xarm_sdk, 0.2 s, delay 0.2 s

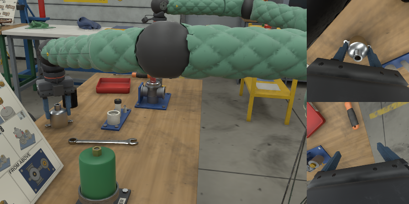R 822 -379 162, 0 0 -100, 0 -100 0, 110. L 986 269 44, 0 0 -100, -68 -73 0, 59. Camera 399 1098 467, 27 -89 -36, -95 -30 2
right.set_servo_cartesian([821.7, -378.6, 161.5, 180.0, 0.1, -0.1])
right.set_gripper_position(850)
left.set_servo_cartesian([986.0, 268.8, 44.5, 179.8, 0.0, -43.1])
left.set_gripper_position(453)

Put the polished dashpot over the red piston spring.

right.set_servo_cartesian([821.6, -378.4, 161.7, 179.9, 0.1, 0.0])
left.set_servo_cartesian([957.5, 232.4, 95.3, 179.8, 0.1, -37.0])
left.set_gripper_position(378)
